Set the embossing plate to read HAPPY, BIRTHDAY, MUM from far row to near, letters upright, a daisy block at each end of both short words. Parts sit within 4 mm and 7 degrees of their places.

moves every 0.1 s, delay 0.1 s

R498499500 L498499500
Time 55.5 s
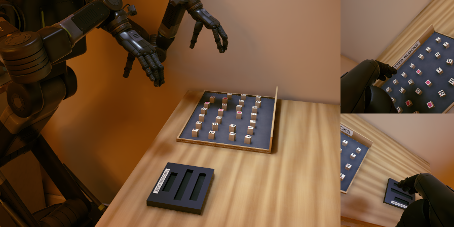C524 R480593526500600500588500452096t515488623i521606624m504606625r487607622l472604602e417563473 L533593609500600500412500548096t515512623i521394624m504394625r487393622l472396602e484607657

Lm500502500
Li498500500m500519499r500511501l500502501
L499498500i496500500m500544485r500542494l502524507
Li495500500m502555462r502564467l506554496
Lm502541456r503551448l507561468
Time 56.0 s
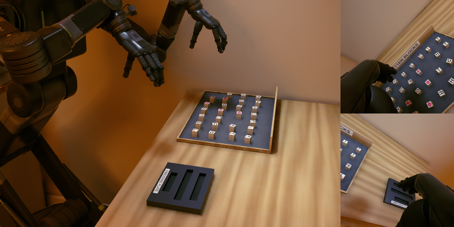C524 R480593526500600500588500452096t515488623i521606624m504606625r487607622l472604602e417563473 L533593609500600500412500548092t515512623i519394624m504416623r487409622l472402605e484607657

Li498500500m502518469r502524456l505539455
Lr501504479l501511465
Lm500501494l500499483
Lm500500495r500500498
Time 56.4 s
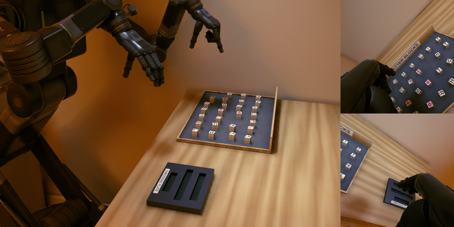C524 R480593526500600500588500452096t515488623i521606624m504606625r487607622l472604602e417563473 L533593609500600500412500548072t515512623i516395624m506456579r490461571l479462566e484607657

Lr500499496l501500497 B502497499
B508488495
R499499498 Lr500500498 B515475490
Lr500500499 B522463484
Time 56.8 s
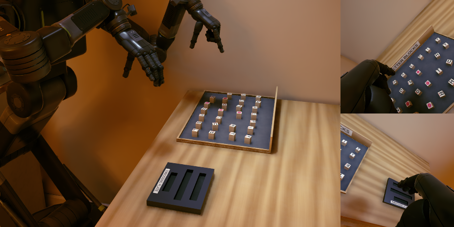C524 R480593525500600499587500452096t515488623i521606624m504606625r487607622l472604602e417563470 L533593608500600499412500548072t515512623i516395624m506456574r490460567l479461560e485607655

B527455481
B530449479
B532446478
B531447478
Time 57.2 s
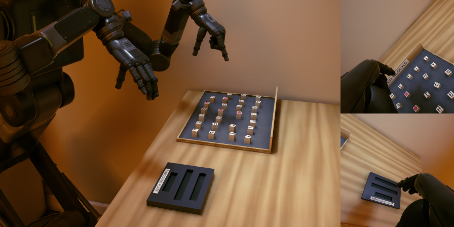C524 R477593497500600500585500447096t515488623i521606624m504606625r487607622l472604602e410563448 L534593578500600500415500553072t515512623i516395624m506456574r490460566l479461560e489607628

B529451479
B525457482
L498498502 B520467486
B513478491
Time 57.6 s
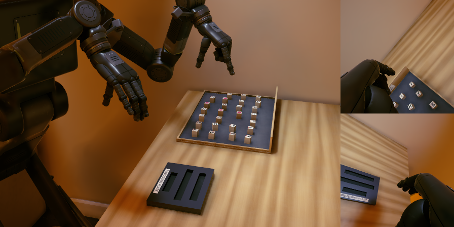C524 R472593468500600500581500442096t515488623i521606624m504606625r487607622l472604602e403563423 L534593545500600500418500558072t515512623i516395624m506456574r490460566l479461560e491607599

hold
hold
hold
R500499501 L500499501 B500499500
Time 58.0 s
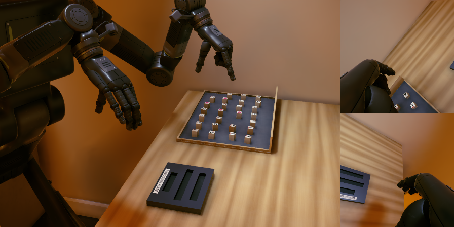C524 R470593461500600500580500441096t515488623i521606624m504606625r487607622l472604602e401563417 L533593536500600500419500559072t515512623i516395624m506456574r490460566l479461560e492607591

L500497495501501499500
L500495492502503497500e504494504
L501492493503505495500e506489509
L503490496504507493500e508484514
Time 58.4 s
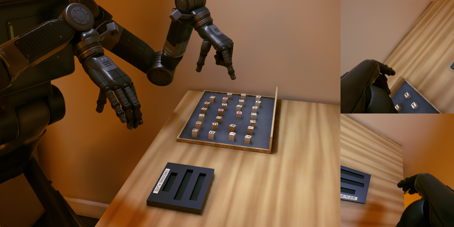C524 R470593460500600500580500441096t515488623i521606624m504606625r487607622l472604602e400563416 L533592535501600501420500560072t515512623i516395624m506456574r490460566l479461560e492606590

L504489496505508492500e510479516
L505489494506510491500e511475520
L506490494507511491500e510471523
L506492496508511491500e509467528
